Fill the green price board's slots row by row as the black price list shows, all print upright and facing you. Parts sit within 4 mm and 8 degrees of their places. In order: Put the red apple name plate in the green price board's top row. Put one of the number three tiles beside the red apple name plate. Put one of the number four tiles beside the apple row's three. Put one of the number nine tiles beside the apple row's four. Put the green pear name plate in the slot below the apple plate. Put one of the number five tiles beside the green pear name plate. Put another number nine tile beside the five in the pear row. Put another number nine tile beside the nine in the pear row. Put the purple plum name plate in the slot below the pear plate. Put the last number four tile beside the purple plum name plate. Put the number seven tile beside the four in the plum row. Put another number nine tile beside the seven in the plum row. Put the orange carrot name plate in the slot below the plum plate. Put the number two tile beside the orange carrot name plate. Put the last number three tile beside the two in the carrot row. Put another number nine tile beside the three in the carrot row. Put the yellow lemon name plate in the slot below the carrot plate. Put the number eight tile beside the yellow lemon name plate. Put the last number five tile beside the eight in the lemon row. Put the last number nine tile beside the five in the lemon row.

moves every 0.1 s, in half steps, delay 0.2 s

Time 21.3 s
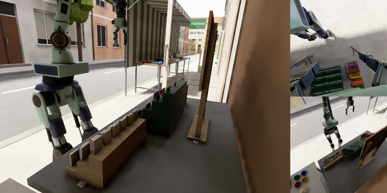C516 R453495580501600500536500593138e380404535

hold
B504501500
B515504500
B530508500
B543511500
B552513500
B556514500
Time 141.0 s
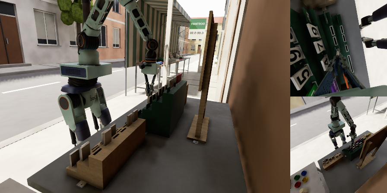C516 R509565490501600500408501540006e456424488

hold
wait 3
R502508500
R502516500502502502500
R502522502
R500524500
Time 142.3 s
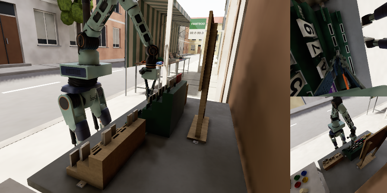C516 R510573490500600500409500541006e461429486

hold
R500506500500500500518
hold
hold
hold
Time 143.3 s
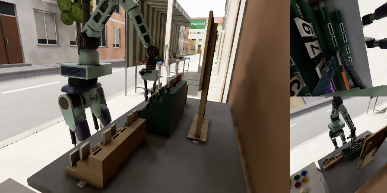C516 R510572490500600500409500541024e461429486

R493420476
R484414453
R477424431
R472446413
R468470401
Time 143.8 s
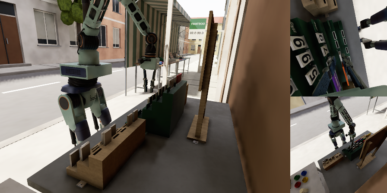C516 R506553480501600500409501541024e446419486

R466486395
R466496393
R464502390
R464506392
R464508394498500500500
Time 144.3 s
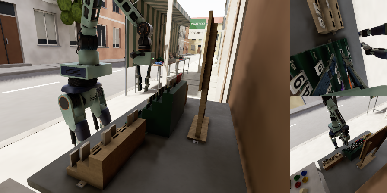C516 R498548454501600500409500541024e438419479

R464508392
R464508392
R466508393
R466508395
R464508392
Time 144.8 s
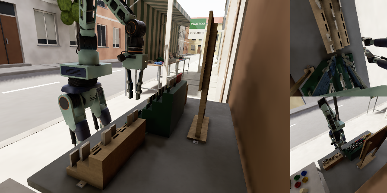C516 R488551422500600500409500541024e431428464

R464508392
R466508395
R466508393
R466510393
R466516397
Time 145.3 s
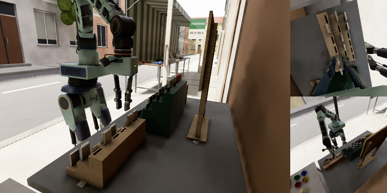C516 R479552396500600500409500541024e428438453

R470526405
R477538427
R488548457
R495546480
R500532494496498498500
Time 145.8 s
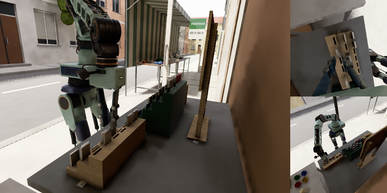C516 R471560372500600501409500541024e427457442

R502518498
R502506500498500500500
hold
hold
hold
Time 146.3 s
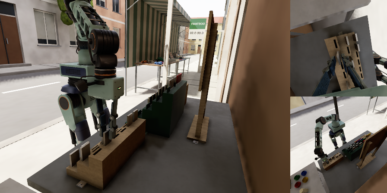C516 R471566370501600499408501540024e428462440

hold
hold
hold
hold
hold
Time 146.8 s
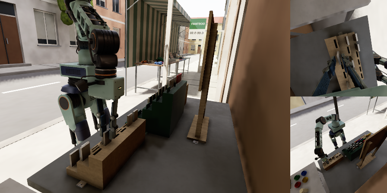C516 R471566370501600499408501540024e428462440

hold
hold
R498500500
R498502502500500500476
hold
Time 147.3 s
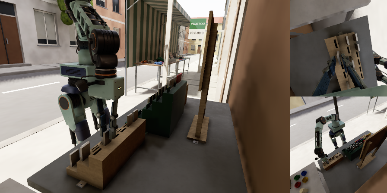C516 R471566370501600499408501540024e428462440

R500500500
hold
hold
hold
R500496500
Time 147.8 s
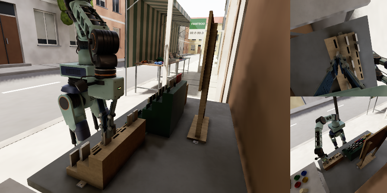C516 R471566370501600499408501540006e428462440

R500478500
R500458502
R504438510
R507430526
R518440559e489432532
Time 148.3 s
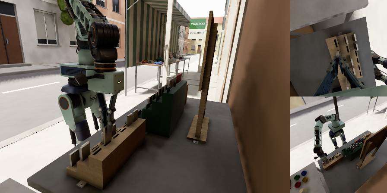C516 R471560370501600499408501540006e427459441

R526456587e488426540
R530466601
R532470603
R534480607504500500500
R534492605
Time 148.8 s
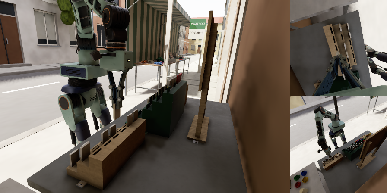C516 R477546391501600498408502540006e425440451

R534502607
R534506607
R534512605
R534520605
R534524605
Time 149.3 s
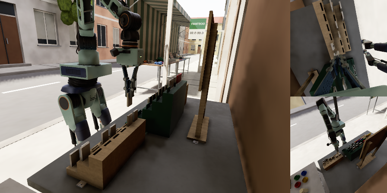C516 R487546423501600499408501540006e429425466

R532522605
R532522603
R534524605
R532526603
R532526601
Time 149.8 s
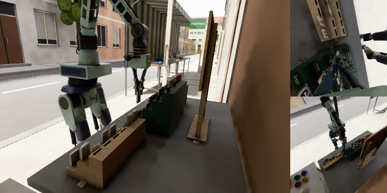C516 R495552449501600499408501540006e435421474

R528532587
R523538571
R514540547
R507536528
R503526514
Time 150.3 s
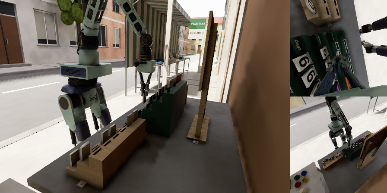C516 R502561473501600500408501540006e446422481

R502514506
R500506502
R500502500
hold
hold
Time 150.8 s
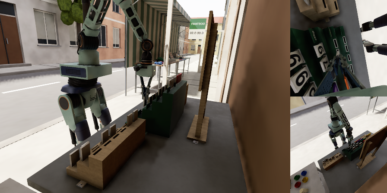C516 R503566476501600500408501540006e451424481

hold
R500508498
R500516498
R500522500
R502524502
R502520500498500498500
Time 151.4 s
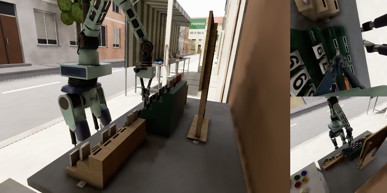C516 R503569475501600500408501540006e453426481

R500518500
R500516500
R500512500
hold
hold
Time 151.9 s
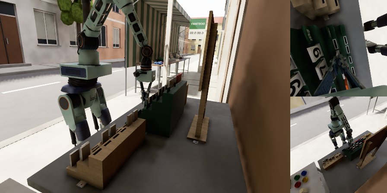C516 R503573476502600499408502540006e456428480

R500500500500500500518
hold
hold
hold
R500498500
R500480498
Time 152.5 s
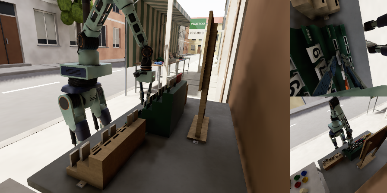C516 R503574476502600499408502540024e456429480

R496458494
R483448473
R470450449
R455468426
R448486412
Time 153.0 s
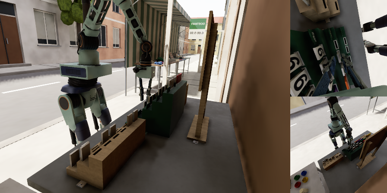C516 R502566473502600499408502540024e450424481

R444498402
R442502402500500502500
R442504404
R444504404
R444502402
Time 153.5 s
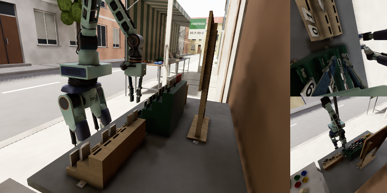C516 R488562449502600499408502540024e436423472

R444502402
R444504404
R444504404
R442502402
R444504404e458534462
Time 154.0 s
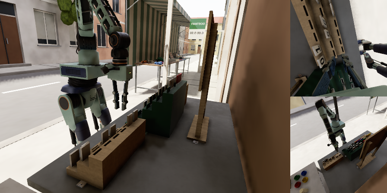C516 R473563422501600500408501540024e425429461

R446506406
R446512406
R450532410
R453554418
R463568436
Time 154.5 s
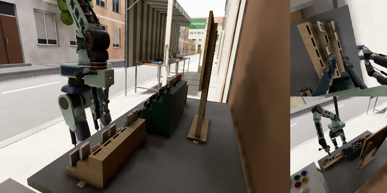C516 R457564396501600500408501540024e414439450

R474570455
R487564475
R496550490
R502534498
R502520500
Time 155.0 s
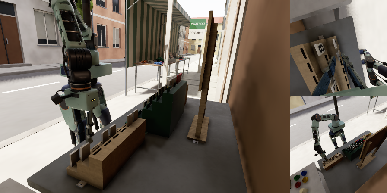C516 R448582380501600500408501540024e412458439

R500508500
hold
hold
hold
hold
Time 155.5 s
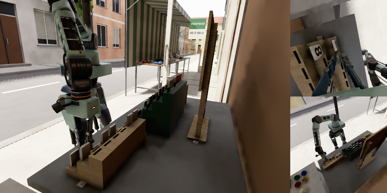C516 R448586380501600499408501540024e412460439

hold
R500500502500500500476
hold
R500500500
hold
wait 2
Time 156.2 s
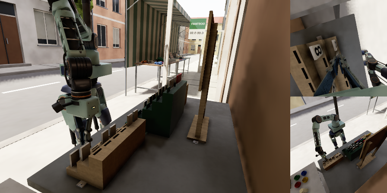C516 R448586380501600499408501540006e412460439

R500496500
R500478500
R502458502
R508438510
R515432525
R530442551
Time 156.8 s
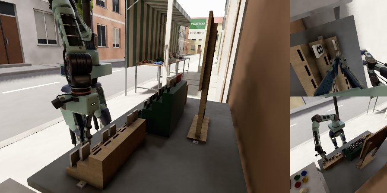C516 R448581380501600499408501540006e412456440

R547458578
R556466592
R556468594
R556474594
R558478594
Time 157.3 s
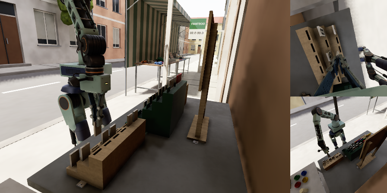C516 R458567396501600498408502540006e416440450

R558482594
R556484594
R556486596
R558486594502500500500
R558484596
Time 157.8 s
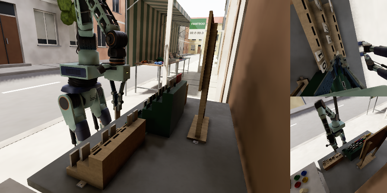C516 R475561425501600498408502540006e427426464

R558486596
R558492596
R558500592
R551512580
R539524566
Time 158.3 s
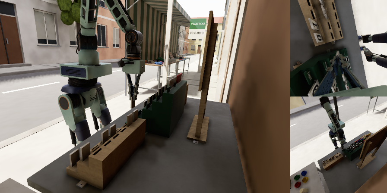C516 R490558451501600499408501540006e438421475

R524530541
R511530520
R506522508
R502514502
R500506500
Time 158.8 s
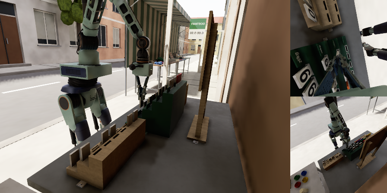C516 R498564464501600499408501540006e445424477

hold
hold
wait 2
R500508500500498500500
R500516500500496500500
R500522500
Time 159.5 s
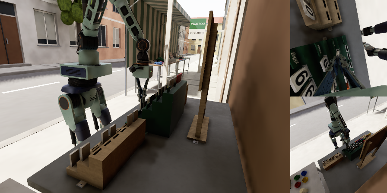C516 R498566464501600499408501540006e447425476

R500522500
R500522500
R498520500
R498516500
R500510500
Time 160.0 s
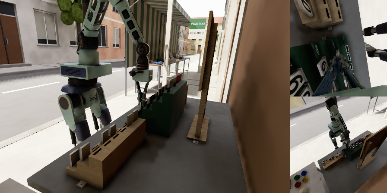C516 R498571464501600499408501538006e450428475

hold
R500502500
hold
hold
R500502500500500500518
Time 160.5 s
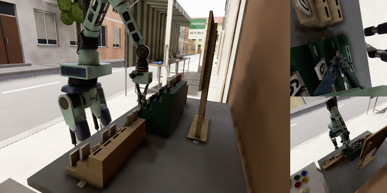C516 R498574464501600499408501538006e451429474

hold
hold
hold
hold
hold
R500488500
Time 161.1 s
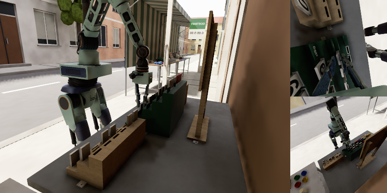C516 R498574464501600499408501538024e451430474

R500468500
R504442510
R511420524
R524418545e470460537
R537436570
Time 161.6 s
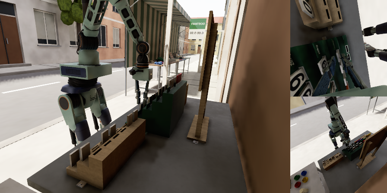C516 R499565466501600499408501538024e445423479

R546454586
R550464596
R552472596
R552484598
R552494598
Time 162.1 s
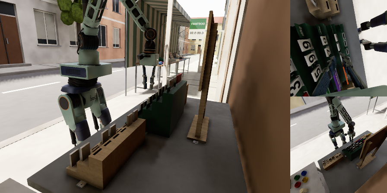C516 R508550484501600499408502538024e446418488

R552500600
R552500598
R552500598
R552500598502502500500
R552502600
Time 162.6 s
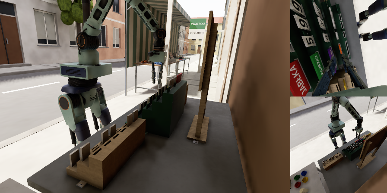C516 R524548514501600499408501538024e459421501

R552510598
R550520596500500498500
R550528596
R550530596
R550532594
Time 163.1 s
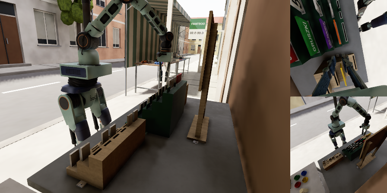C516 R536550539500600499408501540024e471428510

R550534594
R541542578
R528554551
R515552525
R506542510
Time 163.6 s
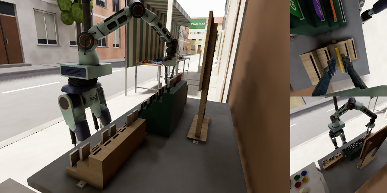C516 R550561565500600499408500540024e486447527

R502522502502502498500
R500508498
hold
hold
hold
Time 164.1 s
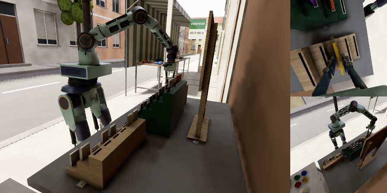C516 R551569567501600500408501540024e488451528

hold
R500500500500500500476
hold
hold
hold
hold
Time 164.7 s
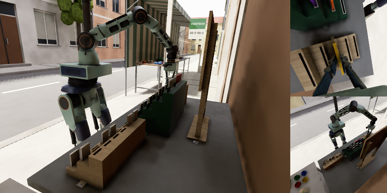C516 R551569567501600500408501540012e488450528

hold
R500488500
R500468500
R496448494
R487436485
